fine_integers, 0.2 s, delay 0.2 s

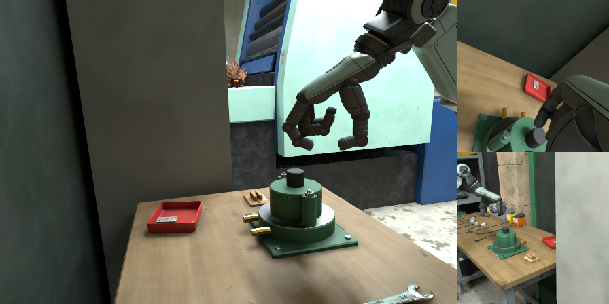R 657 151 991, -2 -5 -100, 91 -42 1, 22, tips 22 27 129, 23 85 130, 8 52 88, -13 48 79. Camera 896 643 1110, -14 -97 -21, -99 15 -5
65680,15077,99138,26174,16748,-645,2225,2218,2735,12857,2284,8516,13024,801,5226,8819,-1333,4824,7869

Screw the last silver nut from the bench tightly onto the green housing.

59848,14771,101557,25303,18492,-157,2356,2238,2657,12845,2268,8601,13020,801,5277,8943,-1337,4818,7932
